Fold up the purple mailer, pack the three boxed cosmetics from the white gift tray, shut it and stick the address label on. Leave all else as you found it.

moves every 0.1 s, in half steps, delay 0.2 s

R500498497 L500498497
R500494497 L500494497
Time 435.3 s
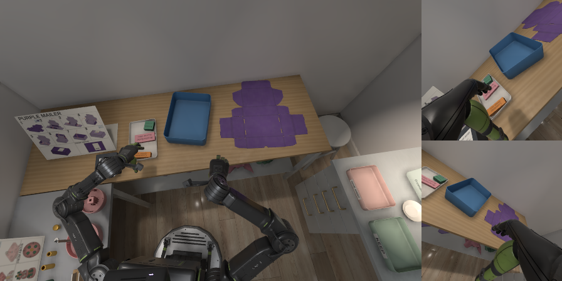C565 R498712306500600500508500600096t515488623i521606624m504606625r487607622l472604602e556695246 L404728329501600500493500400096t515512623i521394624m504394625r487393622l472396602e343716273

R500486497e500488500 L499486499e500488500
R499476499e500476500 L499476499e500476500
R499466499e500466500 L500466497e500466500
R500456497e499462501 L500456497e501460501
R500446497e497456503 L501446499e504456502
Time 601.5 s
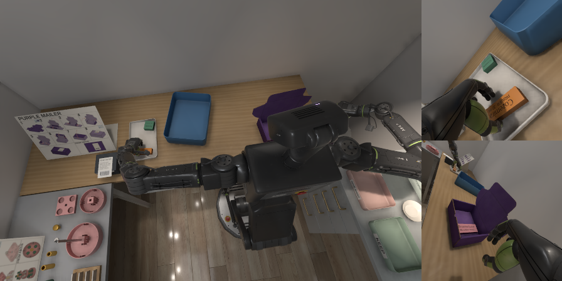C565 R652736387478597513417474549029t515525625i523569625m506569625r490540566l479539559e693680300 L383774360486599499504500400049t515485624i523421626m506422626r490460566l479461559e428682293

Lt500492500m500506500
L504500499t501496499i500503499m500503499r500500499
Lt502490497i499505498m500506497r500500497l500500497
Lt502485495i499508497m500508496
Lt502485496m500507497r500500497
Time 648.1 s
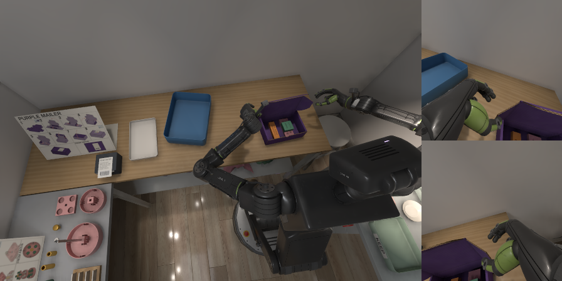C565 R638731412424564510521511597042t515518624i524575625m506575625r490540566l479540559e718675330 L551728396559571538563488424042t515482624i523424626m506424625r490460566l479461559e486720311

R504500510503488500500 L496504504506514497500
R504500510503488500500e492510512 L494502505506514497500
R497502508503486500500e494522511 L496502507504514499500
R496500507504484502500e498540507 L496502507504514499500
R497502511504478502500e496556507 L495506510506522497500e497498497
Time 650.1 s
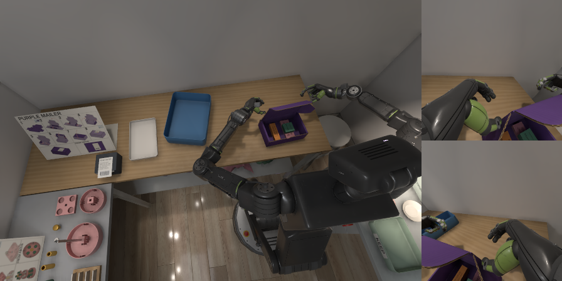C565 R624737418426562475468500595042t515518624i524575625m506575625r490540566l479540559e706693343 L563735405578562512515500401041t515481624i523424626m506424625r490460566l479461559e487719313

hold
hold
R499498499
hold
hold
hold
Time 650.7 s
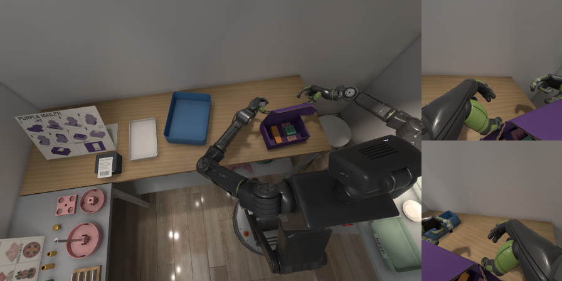C565 R620737416426562475468501595042t515518624i524575625m506575625r490540566l479540559e705692344 L569735406578562512515500401042t515482625i523424626m506424625r490460566l479461559e490721315

L499496496
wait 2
R503496500 L494496500500498500500t501500500
R521490516500502500500 L466490504499496501500
R541484533500504500500 L439480505497490503500
R556478525497514497500 L433470483493476504500e464476473
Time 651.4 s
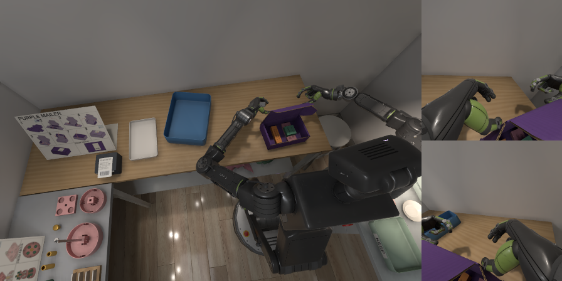C565 R620737416426562475468501595042t515518624i524575625m506575625r490540566l479540559e705692344 L568735406578562512515500401042t515482625i523424626m506424625r490460566l479461559e490721315

R561474506496526493500 L444468454490464507500
R559472484496534490500 L460472434490454510500
R549478465493538490500 L476480427488450511500
R542482460493538490500e537436455 L486486447490462507500e500508494
R531488463495534491500e527446461 L494494479496484501500t499500500e501502501
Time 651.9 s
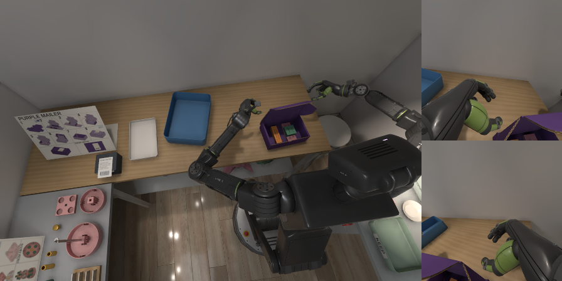C565 R634732421425565486485504599042t515518624i524575625m506575625r490540566l479540559e712686338 L553729399569567527540495408042t515482625i523424626m506424625r490460566l479461559e482717307

R524492464493532493500e524464461
R519494471495526494500
R512494483497514497500 L500498497
hold
hold
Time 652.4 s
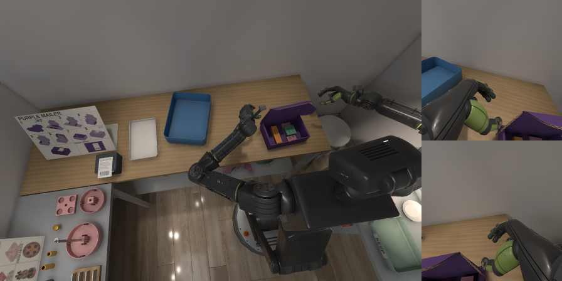C565 R643729412429570506517509598042t515518624i524575625m506575625r490540566l479540559e720675327 L551727393562570535555493417042t515482625i523424626m506424625r490460566l479461559e482718306

R499498499500500500500
hold
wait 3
R497498497
hold
R497496497
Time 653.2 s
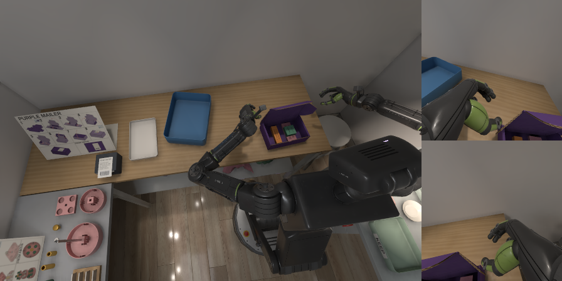C565 R644729411429570507519509598042t515518624i524575625m506575625r490540566l479540559e720675326 L551727393562570535555493417042t515482625i523424626m506424625r490460566l479461559e482718306

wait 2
R500498497
B493500500
B481500500
B473500500
B475500500
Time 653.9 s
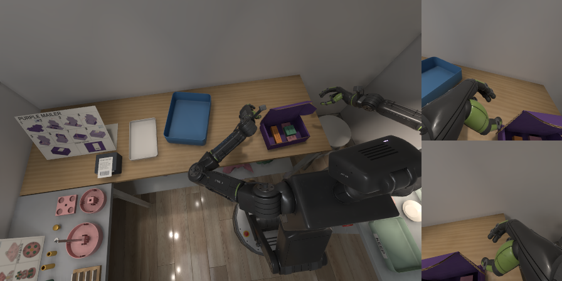C565 R644729411429570507519510598042t515518624i524575625m506575625r490540566l479540559e720675325 L551728393562570534555492417042t515482625i523424626m506424625r490460566l479461559e482718305

hold
hold
hold
hold
hold
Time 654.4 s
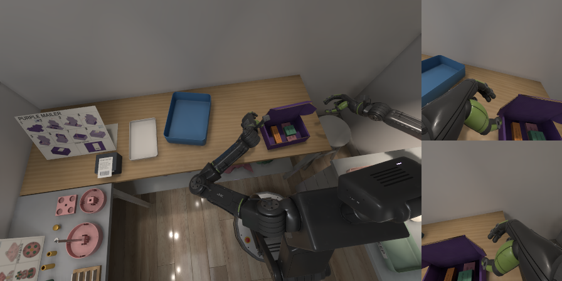C565 R646727399429570508519509598042t515518624i524575625m506575625r490540566l479540559e722675316 L553726380562570535555493417042t515482625i523424626m506424625r490460566l479461559e483718296

hold
hold
hold
hold
hold
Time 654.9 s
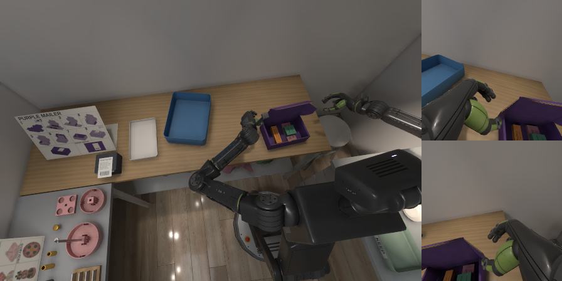C565 R645728401429570507519509598042t515518624i524575625m506575625r490540566l479540559e722675316 L553727383562570535555493417042t515482625i523424626m506424625r490460566l479461559e483718297

R480518496500502500500 L518518505500498500500
R462536492500504500500 L537534507500494500500
R454544491499506501500 L542542510499494499500
R455542493499508501500 L541540511499492499500
R466526488499516501500 L531526501497482497500
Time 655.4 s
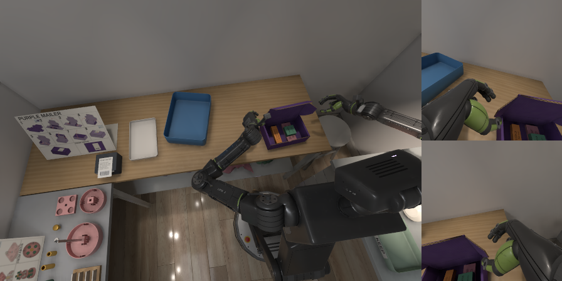C565 R641733401429570508521510597042t515518624i524575625m506575625r490540566l479540559e720676319 L556731384561570536557492418042t515482625i523424626m506424625r490460566l479461559e487721299

R482506484496524501500 L522506491496472496500
R489496483494526503500 L519496485496468496500
R486496483494528503500 L520496487496466496500e550522527
R486498485494528503500 L519496491497466494500e551518529
R483498488496526504500 L519496494497466494500e556518527
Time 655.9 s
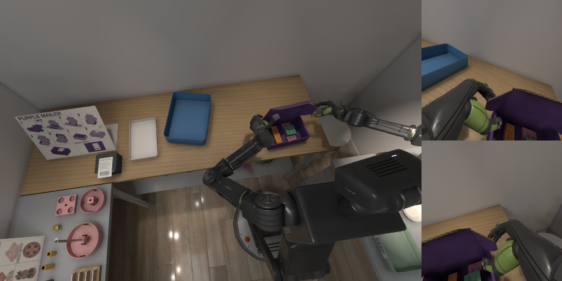C565 R634738399430570518536513592042t515518624i524575625m506575625r490540566l479540559e717682323 L564737385556570545571488430042t515482625i523424626m506424625r490460566l479461559e498730304

R481498488496526504500 L520496495497466494500e560516526
R481498485497526503500 L523496495497470494500m500501500e560512526
R477498484499516501500 L528496495499482496500m500502500e547508521
R474496484 L528496498
R471496486 L528496501m500502499
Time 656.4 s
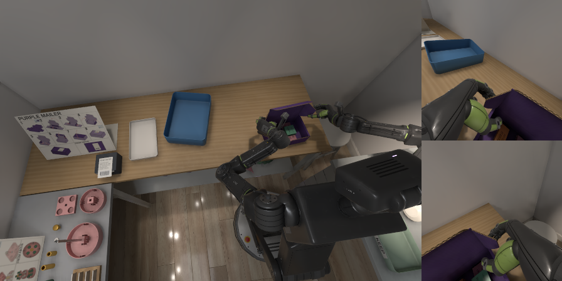C565 R630738396435568533558518579042t515518624i524575625m506576625r490540566l479540559e713685329 L570737384543569559588482456043t515482625i523424626m506423626r490460566l479461559e513735311

R469498490 L527498505m500502499
R468498495i500497500 L527498508i501503500
R468498497e476496525 L527498511m500500501
R469498502i500496500e474498525 L522498515i500505500
R470500503 L521498516i500506499m500499500
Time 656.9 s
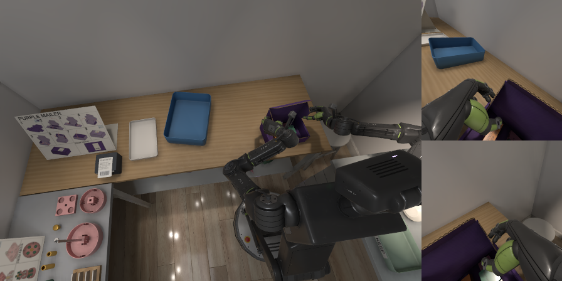C565 R624738394435568534560518578043t515518624i524578625m506575625r490540566l479540559e709687333 L576736385542568560589482459043t515482625i523422626m506426625r490460566l479461559e521735314

R479500501i500495499 L512498510
Ri500495499 L506498503i500505499
hold
hold
R489498502 L505498506
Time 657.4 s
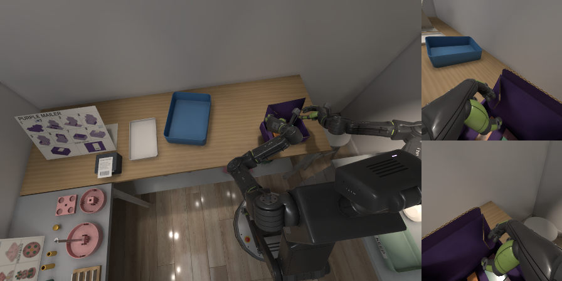C565 R619738395435568534560518578042t515518624i523576625m506575625r490540566l479540559e705687337 L581736388542568560589482459042t515482625i524425625m506425625r490460566l479461559e525734317

R479498506i501498500 L511498512
R483498505 L508498509
R496498498 L500500500i500501500
R513498491i500500501 L488498487
R529498487500500500500 L477498475i500499500e475502488
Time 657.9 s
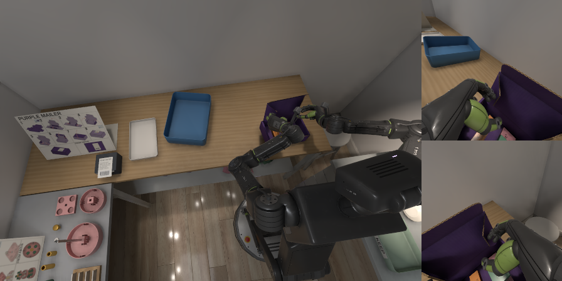C565 R616738396435568534560518578041t515518624i524574625m506575625r490540566l479540559e703687339 L583736390542568560589482458041t515482625i524427625m506425625r490460566l479461559e527734318

R536498489 L468500472e468502486
R537498493i500501500 L466500475
R538500503 L462500483i500499500
R538500508500498500500 L461500490
R534500512501490499500i499501499 L462500494501510501500i500499501
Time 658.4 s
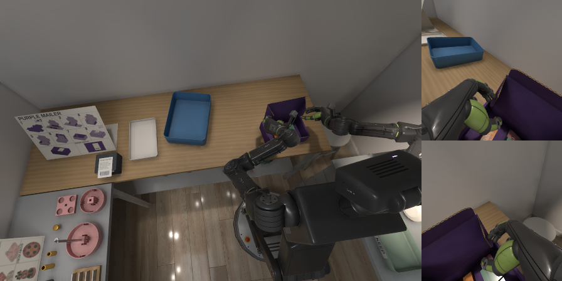C565 R622738394435568534560518578041t515518624i524574626m506575625r490540566l479540559e709686334 L578736386542568560589482458041t515482625i524426625m506425625r490460566l479461559e521735314

R532494514503484497500e522484474 L462496497501518504500
R537478507503484497500i500501500e527478467 L459480489500518503500
R544460497503486497500e533476456 L457464477501514501500
R548452493503488500500e533478450 L457454472501512501500
R546454493503490500500 L460456472501510501500
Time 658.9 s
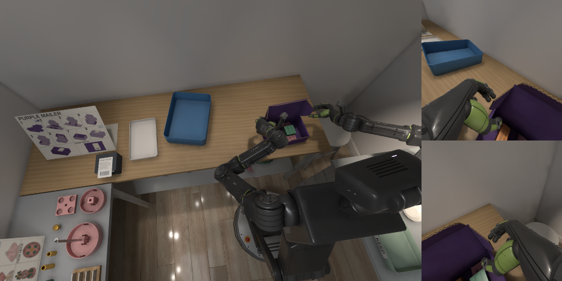C565 R633737397433569528552517583042t515518624i523575625m506575625r490540566l479540559e716683325 L567735383547569555585483449042t515482625i524425626m506425625r490460566l479461559e509734309

R527470497501494499500 L475474482501506501500
R507490499 L492492494
hold
hold
hold
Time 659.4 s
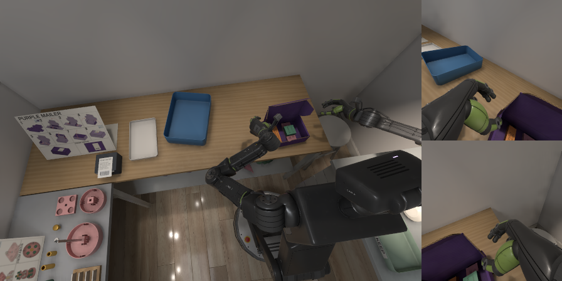C565 R642729396432569524546515587042t515518624i524575625m506575625r490540566l479540559e722679316 L560727378550569553581485443042t515482625i524425626m506425625r490460566l479461559e500730305

L499498496500500500500
R497496494
L497498497
hold
hold
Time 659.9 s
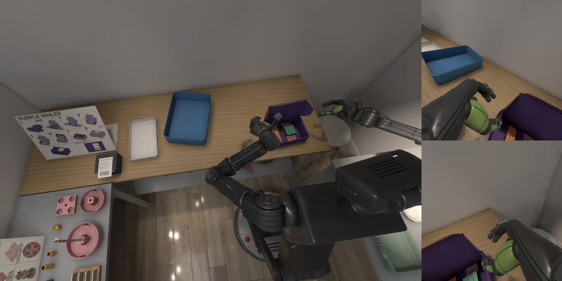C565 R642729396432569524546515587042t515518624i524575625m506575625r490540566l479540559e722679316 L560727378550569553581485443042t515482625i524425626m506425625r490460566l479461559e500730306

hold
R492506512506472503500 L494506514506526500500
R488510525511448506500e495490510 L490512531511552500500e435476454
R491506525511454506500 L489510529511548498500e441474460
R494500520510468505500 L491504519509534497500
R495500515507474504500 L494504514507528499500
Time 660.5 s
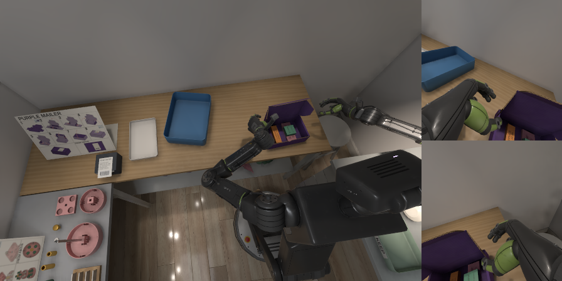C565 R641730397428568516533514593042t515518624i524575625m506575625r490540566l479540559e722679316 L560728380556568547573487433042t515482625i524425626m506425625r490460566l479461559e493727301

R497500514507476502500 L497504514508528500500
R494502514507474502500 L497504514507528499500
R490506515506470503500 L497504517507530499500
R488506517507468504500e481562523 L496506520510534499500
R488506517510466505500 L495508521510536499500
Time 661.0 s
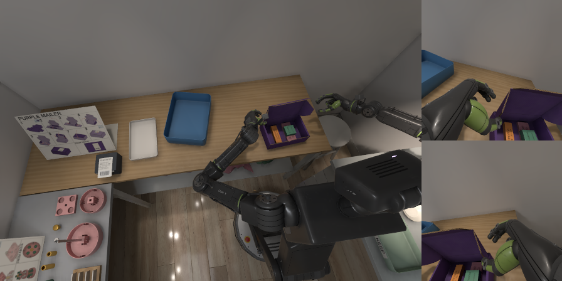C565 R639732402423564496501508600042t515518624i524575625m506575625r490540566l479540559e719678321 L559730386570564530545492411042t515482625i524425626m506425625r490460566l479461559e486723296

R486510532510468505500 L494510538507532499500
R475512559507474504500 L494516563507526499500
R470514550504482502500 L502516558504516499500
R470508517 L516510529
R475502491 L528504501501502501500
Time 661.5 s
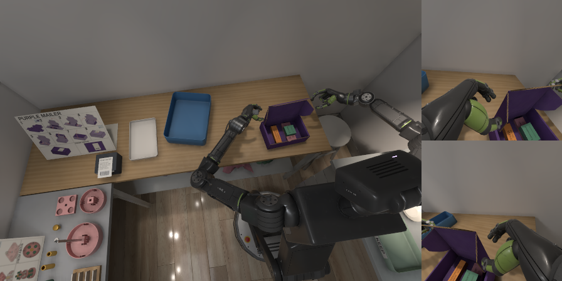C565 R635735411424561477472501596042t515518624i524575625m506575625r490540566l479540559e710693332 L558733396578562513517499401042t515482625i524425626m506425625r490460566l479461559e485717301

R477498478 L532498487
R477498478 L532498487
R475498482 L531498493
R472498488 L531498498t501500499
R469498490e493492510 L530498502
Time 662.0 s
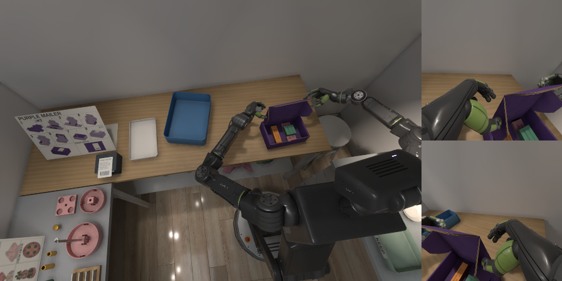C565 R628736411425562475469500595042t515518624i524575625m506575625r490540566l479540559e707694334 L564735399578562511514500401042t514482625i524425626m506425625r490460566l479461559e490719306

R476498492 L524498502t502501500
Rt501501500
R496496496 Lt503501501
hold
hold
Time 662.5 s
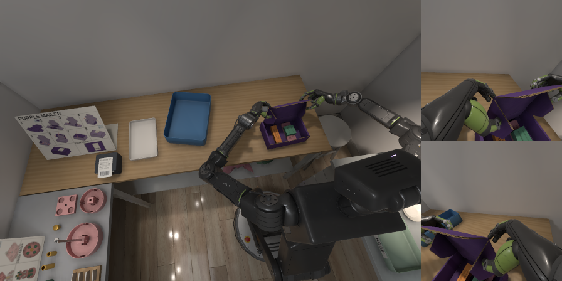C565 R623737409425562475469500595042t514518624i524575625m506575625r490540566l479540559e706693335 L571735399578562511514500401042t513482624i524425626m506425625r490460566l479461559e493721308

R492500488t502505500i500495500m500495500 L509500492t502495500i500507499m500505500e501498501
R486502483t501505500 L517502489t501495500
R484502485t501499500i500494500m500495500 L520500495t501500500i500506500m500505500
R480500494i500494500m500495500 L518500502i500504500m500505500
R480498499i500494500m500495500 L515500508i500504500m500505500
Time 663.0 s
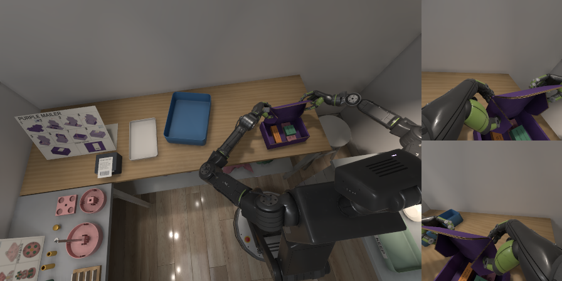C565 R621737407425562475469500595034t514522624i524571626m506571625r490540566l479540559e706692335 L573735398578562511514500401033t514478624i524431625m506429625r490460566l479461559e493721308

R483498499i500494500m500495500 L511498509i500505500m500505500
R486498500i500494500m500495500 L508498506i500505500m500505500
R487498501i500494500m500495500 L507498504i500505500m500505500
R490498501i500499500m500495500 L507498504i500501500m500505500
R490498501m500495500 L504498504m500505500
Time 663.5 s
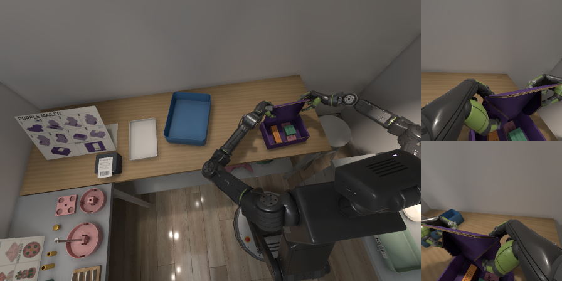C565 R617737407425562475469500595030t513518624i524562626m506563625r490540566l479540559e705692336 L576736400578562510514500401030t514481624i524437626m506437625r490460566l479461559e496722311

R493498501m500495500 L503498503m500505500
R494498503m500495500 L501498504t502494499i500503499m500501499
R494498503t502503500i500498499m500500499 L501498504t502484498i499507498m500504498r500500498l500500499
R496498504t502513499i499494498m500497498r500500499 L500498503t503476495i498511497m499507496r500500497l500500497
Rt503521496i498491497m500494496r500500497l500500497 L499498501t502478495i498510497m499509496l501500497
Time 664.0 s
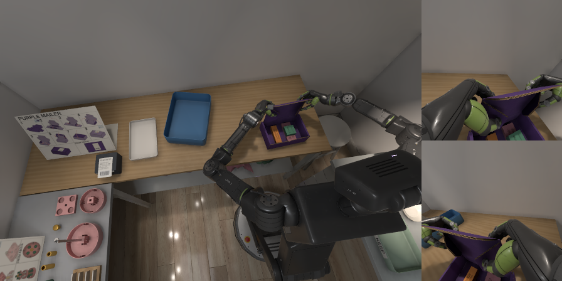C565 R616737409425562475469500595027t513517624i524562626m506557626r490540566l479540559e703693338 L577736402578562511514500401025t514480624i524439625m506442625r490460566l479461559e498722312

R499498501t503525494i498490496m499490495 L499498501t501487496i499510497m499509496r500500497
Rt502518495i499491497m499490495r500500497 Lt499496499i499507498m500506498r500500497l501499498
Rt500505499i499493498m500492497r500500497l501501498 Lt499494499m500506499l500500498
Rt499504499i499494499m500493498l501501498 Lt499491497i499507498m500506498r500500497l500500498
Rt499507498i499494498m500492497r500500497l501501498 Lt499493498i500504499m500503499l500500498
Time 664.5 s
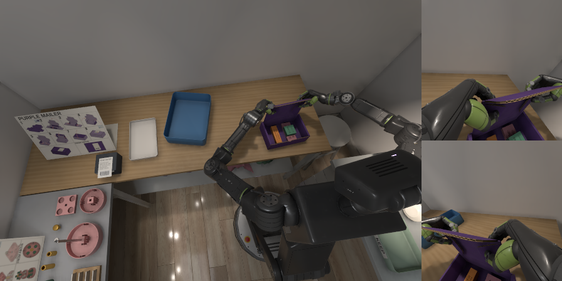C565 R615737409425562475469500595004t516534622i523553623m505552622r490540562l479540556e702693338 L577736403578562511514500401005t515467623i523447624m506448623r490460561l479460555e499722313

Rt500511497i499494498l500500498 Lt499489497i499507498m500506498r500499497l500499498
R502498487507500502500t500511497r500501497l500500498 L499500487507500502500t499486496l500499498
R507500469518500505500t500515496i499491498m499489496l500500498 L504500469518500502500t499484495i498508497m499508497r500499498l500499498
R512504454525500507500r500501498l500501498 L507504455527500505500t499483495i498509497m499508496r500499498
R512510448528500507500t499516495i498490497m497488495r500501498 L507508449528498507500t499482494i498511496m499510495l500499499
